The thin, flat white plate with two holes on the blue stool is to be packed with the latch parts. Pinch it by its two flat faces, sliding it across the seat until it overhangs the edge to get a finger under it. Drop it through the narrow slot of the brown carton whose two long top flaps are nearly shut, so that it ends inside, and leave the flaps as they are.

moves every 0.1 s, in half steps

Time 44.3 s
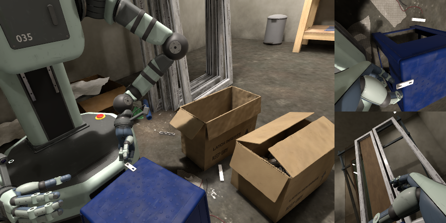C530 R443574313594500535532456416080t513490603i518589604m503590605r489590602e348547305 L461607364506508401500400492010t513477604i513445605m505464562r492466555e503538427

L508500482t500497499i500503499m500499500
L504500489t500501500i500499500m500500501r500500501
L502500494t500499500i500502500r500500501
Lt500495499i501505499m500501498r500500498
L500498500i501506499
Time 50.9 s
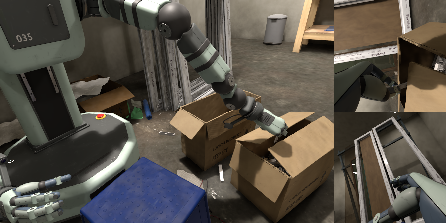C530 R443574313594500535532456416080t513490603i518589604m503590605r489590602e348547305 L585607386561571536449500586000t513469605i514457605m505463557r492465551e502515395

Lm500500499r500500499
hold
Lt501500500i499497501
Lt500502500i499495501
Lt500506499i498488501m500500502r500500502
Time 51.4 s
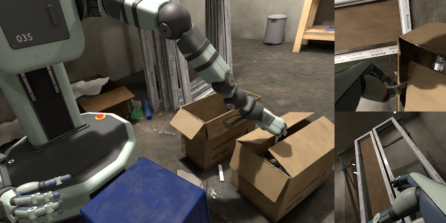C530 R443574313594500535532456416080t513490603i518589604m503590605r489590602e348547305 L585607386561571536449500586000t513472605i514456606m505463556r492465550e502515395

Lt500508499i499488499m500500504r500501504
Lt500505500i499490500m500500505r500501504
Lt500502500i500496498r500501503
Lt500499500r500500502
Lm500500501
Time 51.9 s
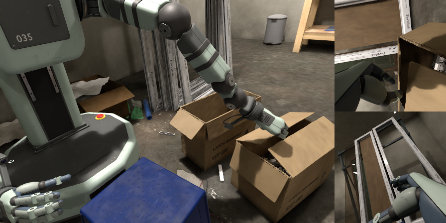C530 R443574313594500535532456416080t513490603i518589604m503590605r489590602e348547305 L585607386561571536449500586010t513477604i513446605m505463561r492466554e502515395

Lt500498500r500500501
Lt499499500
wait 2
L496476501
L491452503501500498500t500502500i500497500
L479434506496500486500t500506500i500493500
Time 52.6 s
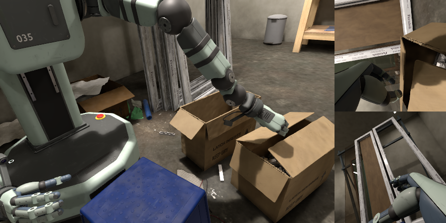C530 R443574313594500535532456416080t513490603i518589604m503590605r489590602e348547305 L584602386562570536449501586009t513476604i513446605m505463562r492466555e503509393

L464436514491498476500t500509500i500490500
L448440519489498469500t500510500i499491500
L436446521490500467500
L439460520492500472500i500497500
L453474516494500481500t500501500
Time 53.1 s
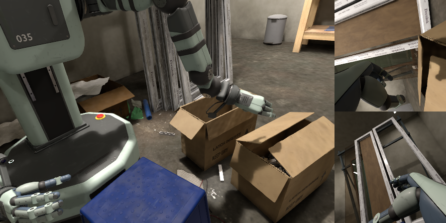C530 R443574313594500535532456416080t513490603i518589604m503590605r489590602e348547305 L571587390577556531451520585025t512487604i512435605m505463562r492466555e501498390

L474486508497500491500
L492496504499500496500
L499500502
hold
hold
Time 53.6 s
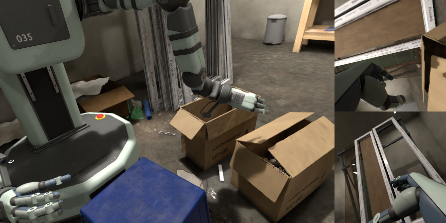C530 R443574313594500535532456416080t513490603i518589604m503590605r489590602e348547305 L568586391580553530453523585025t512487604i513434605m505463562r492466555e503498392

hold
hold
hold
hold
hold
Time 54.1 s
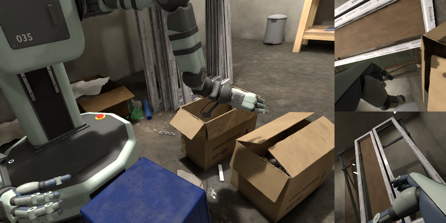C530 R443574313594500535532456416080t513490603i518589604m503590605r489590602e348547305 L568586391580553530453523585025t512487604i513434605m505463562r492466555e503498392

hold
hold
hold
hold
hold
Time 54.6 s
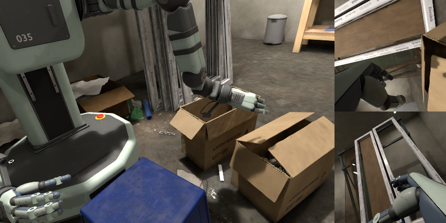C530 R443574313594500535532456416080t513490603i518589604m503590605r489590602e348547305 L568586391580553530453523585025t512487604i513434605m505463562r492466555e503498392

done
